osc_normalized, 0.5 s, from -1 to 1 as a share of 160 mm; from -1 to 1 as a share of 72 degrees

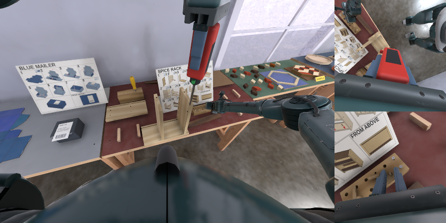R 663 -312 827, 70 -11 -71, -16 -99 0, 19. L 370 -74 1289, 0 0 -100, -87 49 0, 42. Base. Head 0 49. Camera 108 0 1403, 66 0 -75, 0 -100 0

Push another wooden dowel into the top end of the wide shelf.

[0.000, 0.000, 0.000, 0.000, 0.000, 0.000, 1.00, 0.000, 0.000, 0.000, 0.000, 0.000, 0.000, 0.42, 0.000, 0.000, 0.000, 0.000, 0.000]
